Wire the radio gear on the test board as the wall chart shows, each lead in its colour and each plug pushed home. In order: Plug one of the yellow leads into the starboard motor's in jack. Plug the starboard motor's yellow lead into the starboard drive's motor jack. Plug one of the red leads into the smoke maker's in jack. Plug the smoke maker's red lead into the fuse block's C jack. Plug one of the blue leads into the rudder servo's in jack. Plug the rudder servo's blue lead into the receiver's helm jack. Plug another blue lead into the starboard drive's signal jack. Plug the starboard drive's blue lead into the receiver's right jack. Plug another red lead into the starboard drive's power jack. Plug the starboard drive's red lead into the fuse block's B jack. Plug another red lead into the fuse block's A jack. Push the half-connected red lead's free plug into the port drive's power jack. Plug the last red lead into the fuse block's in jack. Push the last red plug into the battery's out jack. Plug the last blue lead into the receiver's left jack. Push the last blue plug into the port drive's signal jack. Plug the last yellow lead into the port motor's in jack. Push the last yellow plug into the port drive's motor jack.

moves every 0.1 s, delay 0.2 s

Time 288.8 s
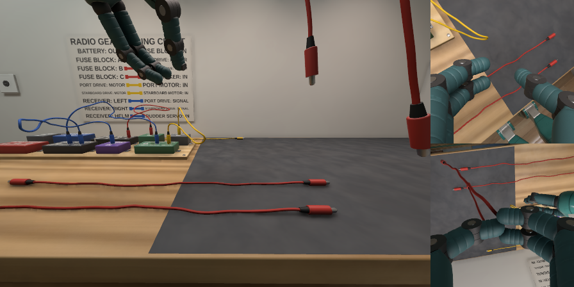C513 R508439282486598515401486504000t500493629i512503630m488504630e583413277 L480484307547582533578479442026t500522646i512479647m488480646e381443271 E500513

R500495500496518504500
R500494500496517505500
R500495500496517505500
R501495500496517504500
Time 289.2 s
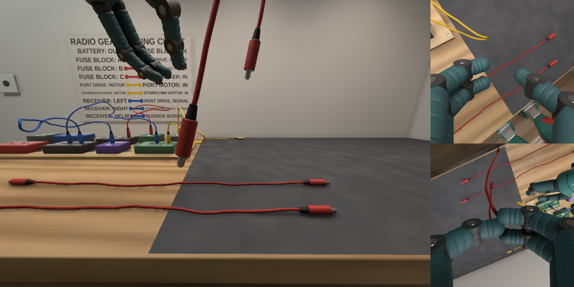C513 R508436282484598514407481531000t500493629i512503630m488504630e584411274 L480484307547582533578479442026t500522646i512479647m488480646e381443271 E500513

R501494500496517504500
R500494500497517505500
R500494500497517504500
R500495500496517504500
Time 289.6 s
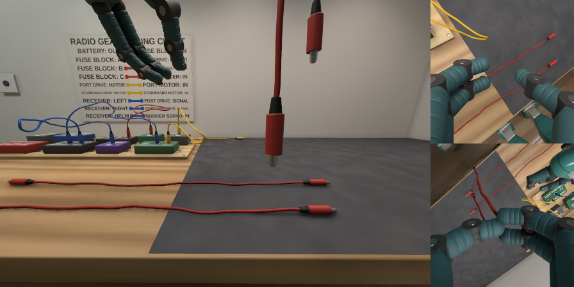C513 R508433282480597512422477558000t500493629i512503630m488504630e585410272 L480484307547582533578479442026t500522646i512479647m488480646e381443271 E500513

R500495500496517505500e502501500
R500494500496517505500e502501500
R500494500496517504500e502499497
R500494500496517504500e501500499
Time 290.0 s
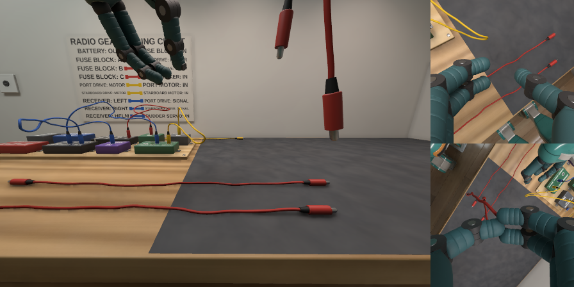C513 R508430282477597512441476577000t500493629i512503630m488504630e587409271 L480484307547582533578479442026t500522646i512479647m488480646e381443271 E500513

R500495500497517504500e501503502
R501495500497517504500
R500494500496517504500
R500493500496517505500e501499499
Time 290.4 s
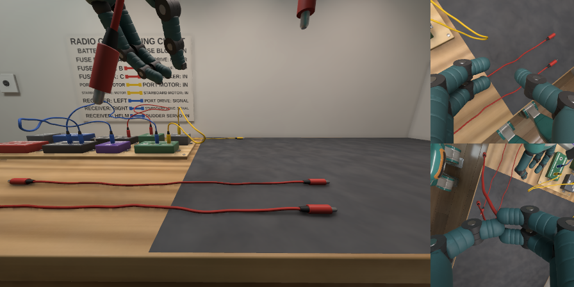C513 R510428284474596512465479591000t500493629i512503630m488504630e588410272 L481485308547582533579479442026t500522646i512479647m488480646e382444272 E500513

R500495500496517505500e501502503
R500496500496517504500e501501500
R500495500496517504500e501498496
R500494499497516504500e501499498
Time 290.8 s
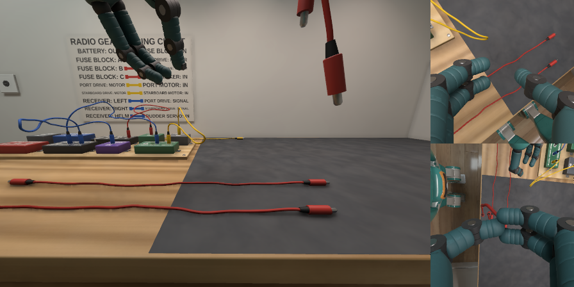C513 R508425282471595513491483598000t500493629i512503630m488504630e588410270 L480484307547582533579479442026t500522646i512479647m488480646e381443271 E500513

R500496499498510502500
hold
R500500501
hold
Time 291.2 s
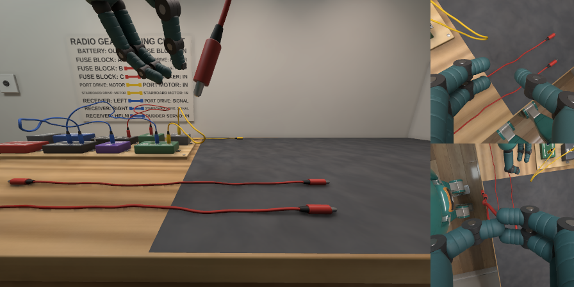C513 R510424283470594515511488599000t500494629i512503630m488504630e589409271 L481484308547582533579479442026t500522646i512479647m488480646e382444272 E500513

hold
hold
hold
hold
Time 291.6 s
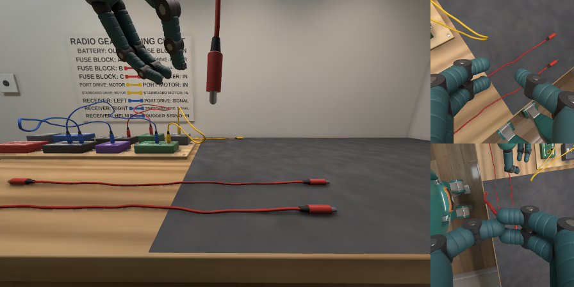C513 R510424283470594515510488599000t500493629i512503630m488504630e589409271 L481484308547582533579479442026t500522646i512479647m488480646e382444272 E500513

B500501500
B500504500
B500507500
B500511500
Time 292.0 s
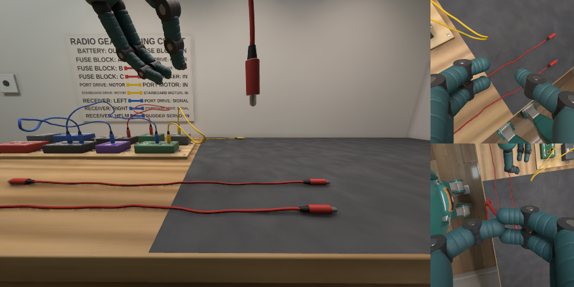C513 R510424283470594515510488599000t500494629i512503630m488504630e589409271 L481484308547582533579479442026t500522646i512479647m488480646e382444272 E500513

B500515500
B500518500
B500521500
B500525500
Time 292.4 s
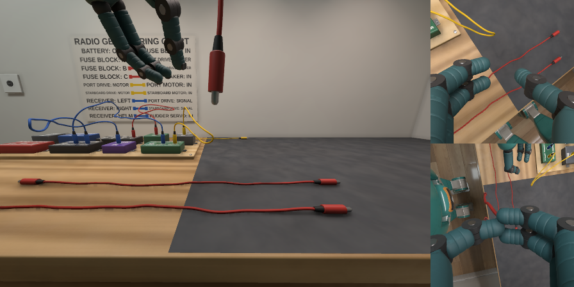C512 R508426281470594515511488599000t500493629i512503630m488504630e588412268 L480487306547582533578479441026t500522646i512479647m488479646e381446270 E500513

B500527499
B500530499
B500532500
B500534500
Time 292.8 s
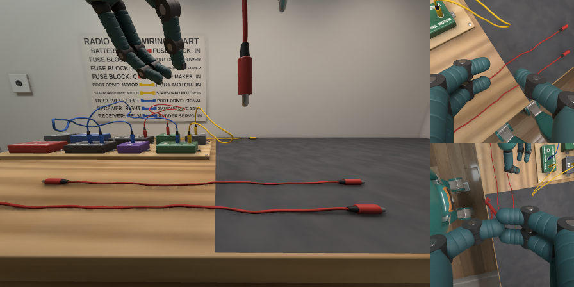C512 R508421282470594515511488599000t500494629i512503630m488504630e590407269 L480482307547582533578479442026t500522646i512479647m488480646e382441271 E500513

B500535500
B500537500
B500538500
B500538499
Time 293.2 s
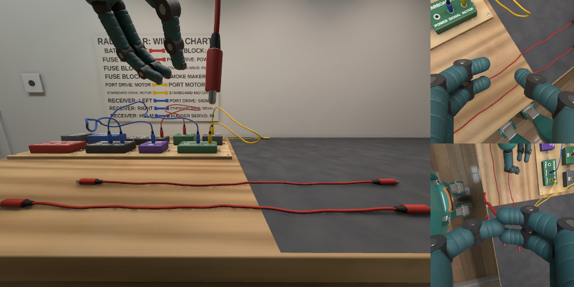C513 R509425283470594515511488599000t500493629i512503630m488504630e590410270 L481485308547582533578479441026t500522646i512479647m488480646e383445273 E500513

B500538499
B500538500
B500537500
B501536500
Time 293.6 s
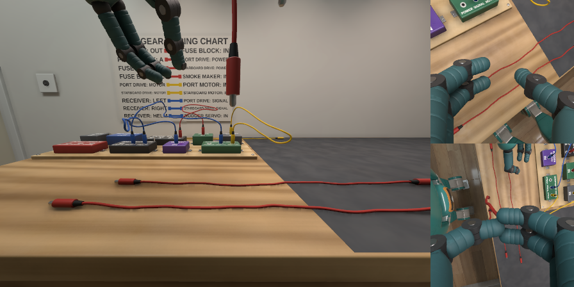C513 R506421282470594515511488599000t500494629i512503630m488504630e588407269 L478482307547582533578479441026t500522646i512479647m488480646e381441271 E500513

B501534500
B500532500
B500531499
B500529499
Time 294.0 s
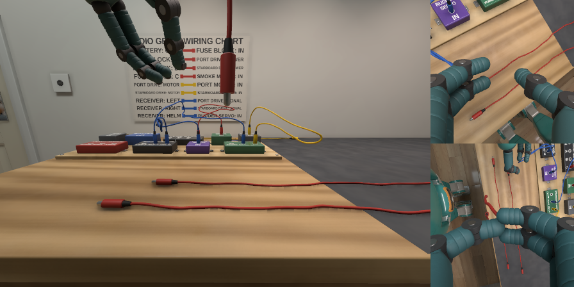C513 R508425283470594515511488599000t500493629i512503630m488504630e587411270 L479486308547582533578479442026t500522646i512479647m488479646e380445272 E500513

B500526500
B500523500
B500519500
B500516500
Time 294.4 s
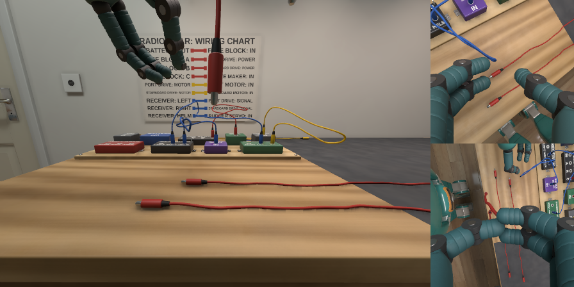C512 R512423285470594515510488599000t500493629i512503630m488504630e592408273 L484483310547582533578479442026t500522646i512479647m488479646e385443274 E500513

B500512500
B500509500
B500505500
hold
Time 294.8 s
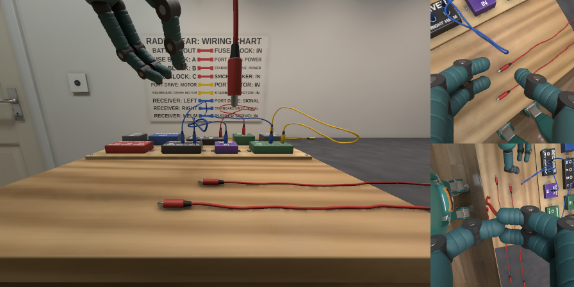C513 R511424287470594515512488599000t500493629i512503630m488504630e591410274 L483485313547582533578479441026t500522646i512479647m488480646e383444277 E500513

hold
hold
hold
hold
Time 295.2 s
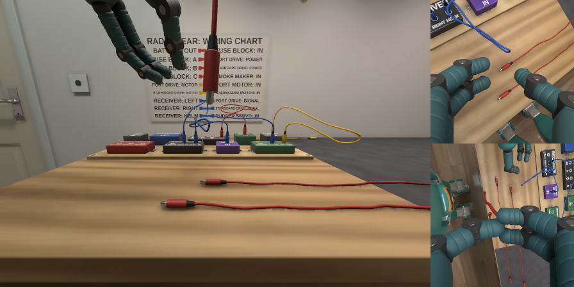C513 R511424287470594515512488599000t500493629i512503630m488504630e590410274 L483485313547582533578479441026t500522646i512479647m488480646e383444277 E500513

hold
hold
hold
hold
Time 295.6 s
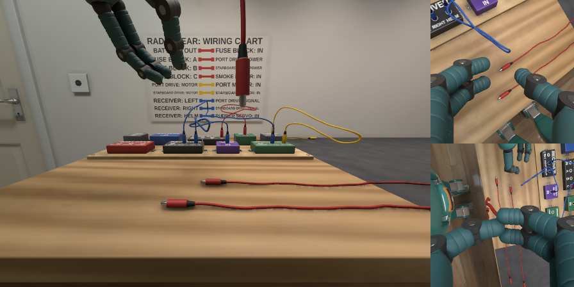C513 R511424287470594515512488599000t500493629i512503630m488504630e591410274 L483485313547582533578479441026t500522646i512479647m488480646e383444277 E500513

hold
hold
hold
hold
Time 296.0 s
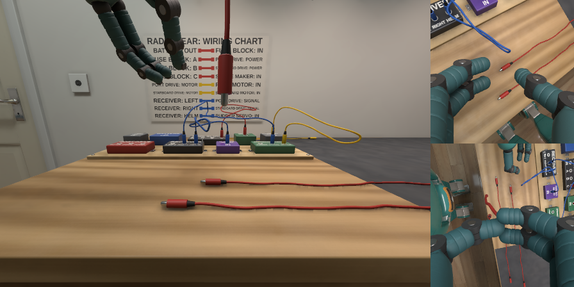C513 R511424287470594515512488599000t500493629i512503630m488504630e591410274 L483485313547582533578479441026t500522646i512479647m488480646e383444277 E500513

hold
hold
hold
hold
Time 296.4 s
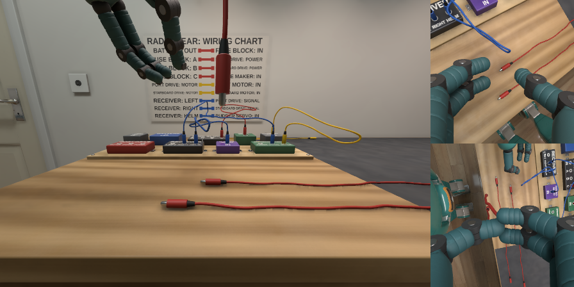C513 R511424287470594515512488599000t500493629i512503630m488504630e591410274 L483485313547582533578479441026t500522646i512479647m488480646e383444277 E500513

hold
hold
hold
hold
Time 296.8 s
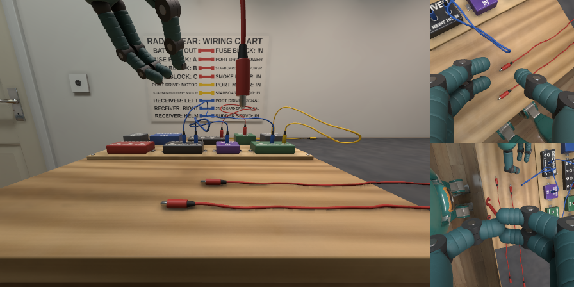C513 R511424287470594515512488599000t500493629i512503630m488504630e591410274 L483485313547582533578479441026t500522646i512479647m488480646e383444277 E500513

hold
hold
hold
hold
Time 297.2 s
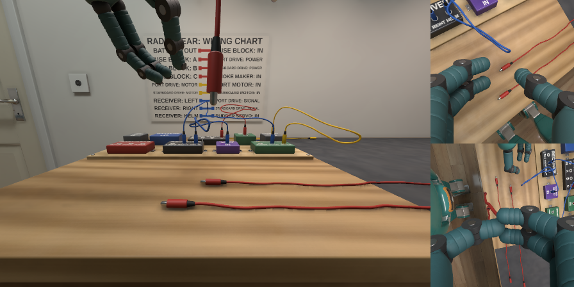C513 R511424287470594515512488599000t500493629i512503630m488504630e591410274 L483485313547582533578479441026t500522646i512479647m488480646e383444277 E500513

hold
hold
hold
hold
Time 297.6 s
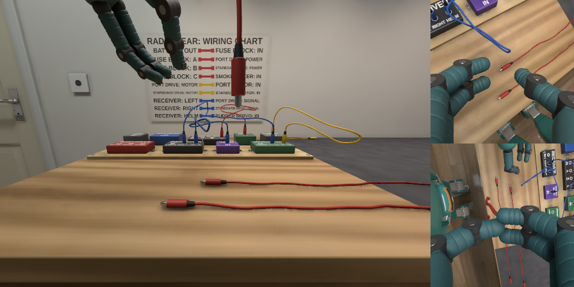C513 R511424287470594515512488599000t500493629i512503630m488504630e591410274 L483485313547582533578479441026t500522646i512479647m488479646e383444277 E500513

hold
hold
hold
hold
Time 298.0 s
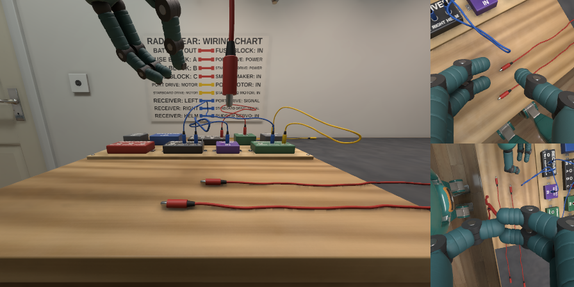C513 R511424287470594515512488599000t500493629i512503630m488504630e591410274 L483485313547582533578479441026t500522646i512479647m488480646e383444277 E500513

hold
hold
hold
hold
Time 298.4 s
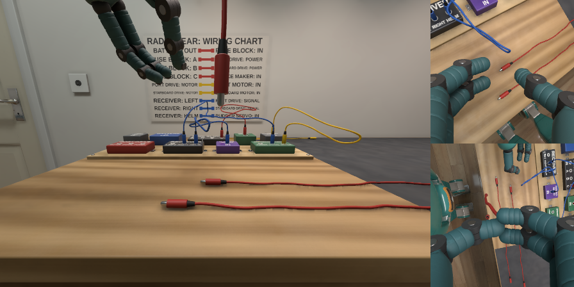C513 R511424287470594515512488599000t500493629i512503630m488504630e591410274 L483485313547582533578479441026t500522646i512479647m488480646e383444277 E500513

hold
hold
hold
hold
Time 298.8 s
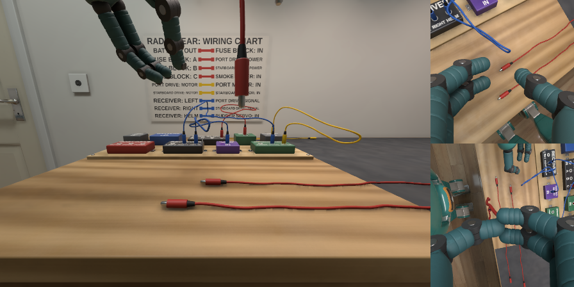C513 R511424287470594515512488599000t500493629i512503630m488504630e591410274 L483485313547582533578479441026t500522646i512479647m488480646e383444277 E500513

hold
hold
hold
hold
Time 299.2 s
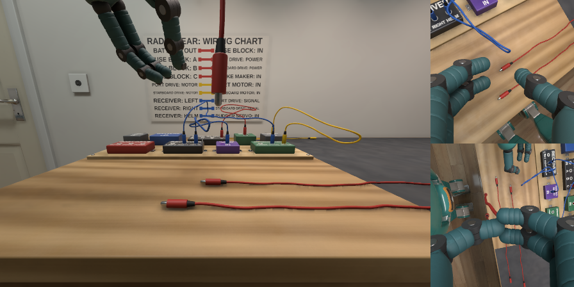C513 R511424287470594515512488599000t500493629i512503630m488504630e591410274 L483485313547582533578479441026t500522646i512479647m488480646e383444277 E500513

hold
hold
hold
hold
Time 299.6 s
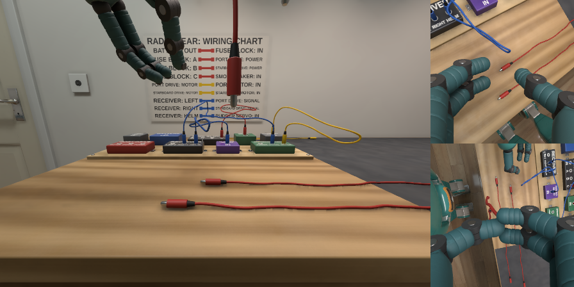C513 R511424287470594515512488599000t500493629i512503630m488504630e591410274 L483485313547582533578479441026t500522646i512479647m488480646e383444277 E500513

R512502513503501498500 L521506497
R524503526505501497500 L541512494
R530504532506501497500 L544518494
R530504532507501496500 L536522496
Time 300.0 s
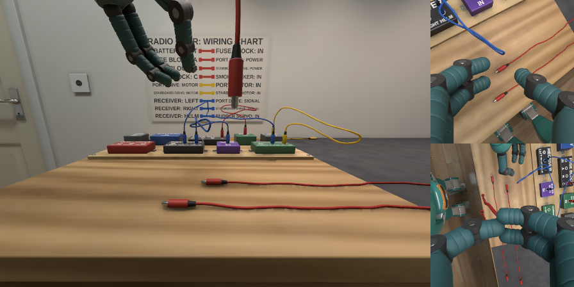C513 R515425291472594518512485598000t500493629i512503630m488504630e592410274 L489487312547582533578478441026t500522646i512479647m488479646e386444281 E500513

R528504530507501495500 L523521496e522504518
R527504530506502495500 L512517497e512504510
R527504531506502496500 L505509499
R528504531507501496500
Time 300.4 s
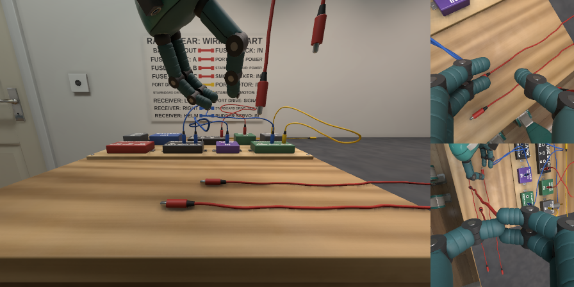C513 R528427305478594528512475596000t500494629i512503630m488504630e598415274 L503495310547582533578479441026t500522646i512479647m488479646e400446293 E500513

R526506528507501496500 L500501500
R523507525507501496500e512507496
R517511519
R511515511502501499500
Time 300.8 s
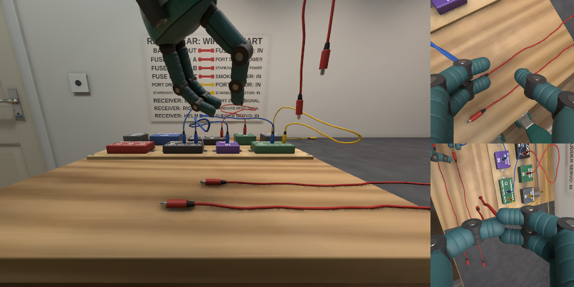C513 R540429318484592537513465593000t500494629i512503630m488504630e603419274 L503497310547582533578479441026t500522646i512479647m488479646e402447294 E500513

R505519506
R501520502
R500521500
R500521499
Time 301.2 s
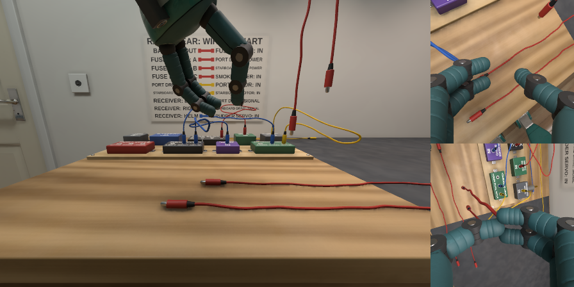C512 R542432321485591540511462592000t500494629i512503630m488504630e607418272 L501492307547582534579479442026t500522646i512479647m488479646e400443290 E500513

R501522499
R500522500
R500521500 L501501500
R500520500e506504496 L503503500
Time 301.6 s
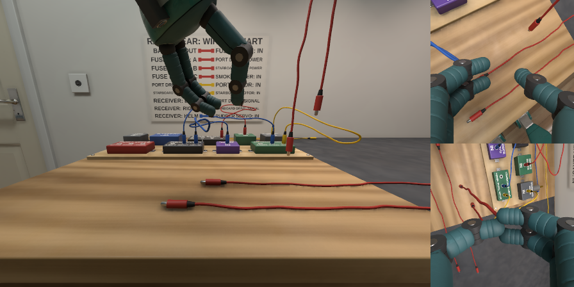C512 R542441321485591540511462592000t500494629i512503630m488504630e610422272 L501492307546582534579479442026t500522646i512479647m488479646e400443290 E500513

R499517500500499500500 L506505499
R499514499 L507507499
R499511500 L508508500
R497508500 L509509499
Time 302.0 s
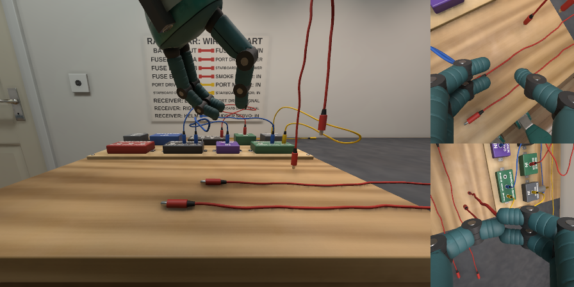C513 R544454323486591540512462591000t500494629i512503630m488504630e614429272 L505499309547582533578479441026t500522646i512479647m488479646e403448296 E500513

R496507500 L509509499
R495506500 L509509499
R492505499 L509509499
R490503499 L509509499
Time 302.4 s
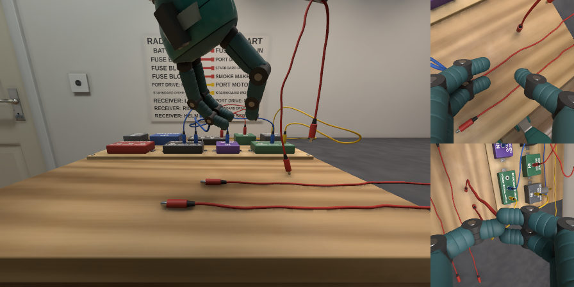C513 R542458323486591540512462591000t500494629i512503630m488504630e615431272 L509503309547582533578479441026t500522646i512479647m488479646e407450299 E500513

R489502500 L509509499
R488501500 L509509499500500499500
R487501499 L509509499
R488502499 L509508499
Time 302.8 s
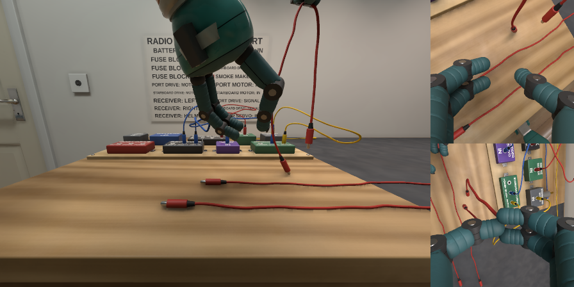C513 R538459323486591540512462592000t500494629i512503630m488504630e612430274 L513507309547582533578479441026t500522646i512479647m488479646e412453301 E500513

R493501500 L505505500
hold
hold
hold
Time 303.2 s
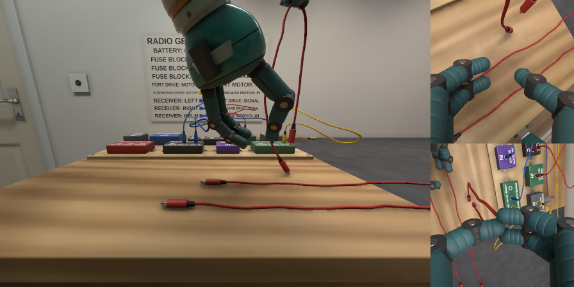C513 R534460323486591540512462592000t500494629i512503630m488504630e609429277 L516510308547582533578478441026t500522646i512479647m488479646e415455303 E500513

hold
hold
hold
hold
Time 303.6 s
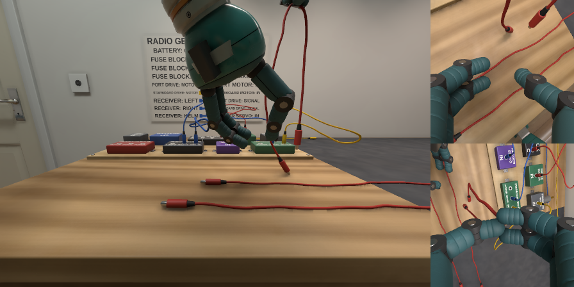C513 R534460323486591540512462592000t500494629i512503630m488504630e609429277 L516510308548582533578478441026t500522646i512479647m488479646e415455303 E500513

hold
hold
hold
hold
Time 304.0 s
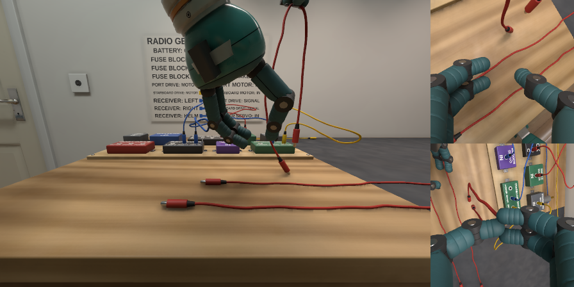C513 R534460323486591540512462592000t500494629i512503630m488504630e609429277 L516510308548582533578478441026t500522646i512479647m488479646e415455303 E500513

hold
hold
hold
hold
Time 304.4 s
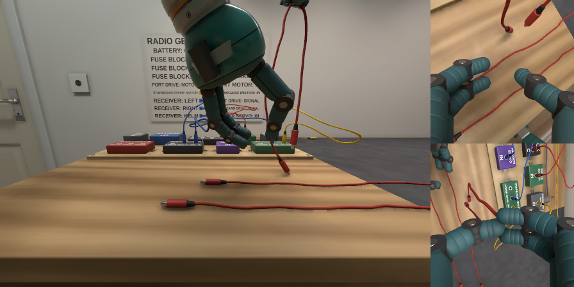C513 R534460323486591540512462592000t500494629i512503630m488504630e609429277 L516510308548582533578478441026t500522646i512479647m488479646e415455303 E500513

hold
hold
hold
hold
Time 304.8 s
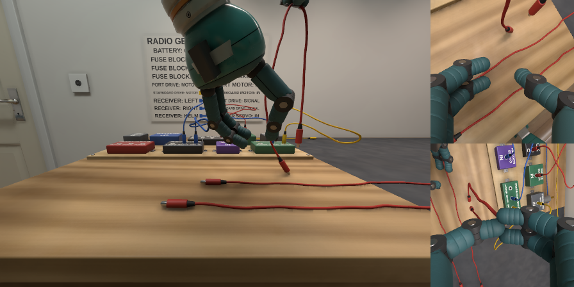C513 R534460323486591540512462592000t500494629i512503630m488504630e609429277 L516510308548582533578478441026t500522646i512479647m488479646e415455303 E500513

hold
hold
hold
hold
